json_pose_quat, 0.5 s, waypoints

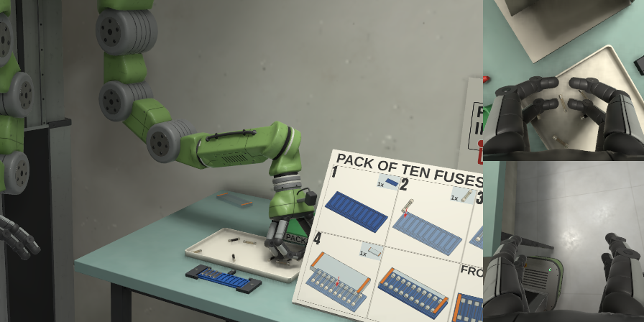R 321 -320 56, 53 20 -82, 15 -98 -13, 126, tips 18 -74 147, 18 74 147, -18 74 147, -18 -74 147. L 628 189 10, 38 -15 -91, -38 -93 0, 13, tips 18 15 130, 18 -14 131, -18 -15 130, -18 14 130. Base. Camera 1387 -953 590, -61 75 -26, 77 64 4
{"right": {"position": [0.321, -0.320, 0.056], "rotation": [0.086, -0.953, -0.055, -0.285], "gripper": 0.126, "thumb": [0.018, -0.074, 0.147], "index": [0.018, 0.074, 0.147], "middle": [-0.018, 0.074, 0.147], "ring": [-0.018, -0.074, 0.147]}, "left": {"position": [0.628, 0.189, 0.010], "rotation": [0.041, 0.960, -0.187, 0.204], "gripper": 0.013, "thumb": [0.018, 0.015, 0.130], "index": [0.018, -0.014, 0.131], "middle": [-0.018, -0.015, 0.130], "ring": [-0.018, 0.014, 0.130]}, "base": [0.000, 0.000, 0.000]}

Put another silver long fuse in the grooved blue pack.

{"right": {"position": [0.321, -0.319, 0.056]}, "left": {"position": [0.628, 0.189, 0.008], "rotation": [0.042, 0.960, -0.187, 0.203], "gripper": 0.000, "thumb": [0.018, 0.008, 0.131], "index": [0.018, -0.006, 0.131], "middle": [-0.018, -0.007, 0.131], "ring": [-0.018, 0.007, 0.131]}, "base": [0.000, 0.000, -0.001]}
